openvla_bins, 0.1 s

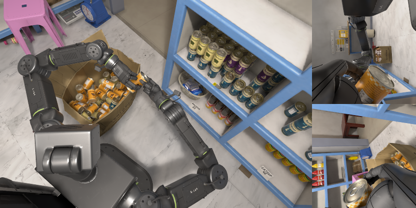R -57 -104 812, -80 -57 -20, 3 -38 93, 47, tips 12 11 105, 20 70 105, 5 70 105, -8 33 52, -18 34 47. L -84 -94 814, 68 21 70, -34 -76 55, 48, tips 13 -9 105, 20 -69 105, 5 -69 105, -8 -36 47, -18 -35 43. Base. Camera 1364, 7 -45 -89

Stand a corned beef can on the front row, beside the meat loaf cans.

128 128 128 128 128 128 102 128 128 128 128 128 128 128 128 128 128 128 128 128 127 127 128 128 128 128 128 128 156 128 128 128 128 128 128 128 128 128 128 128 128 128 128 128 128 128 128
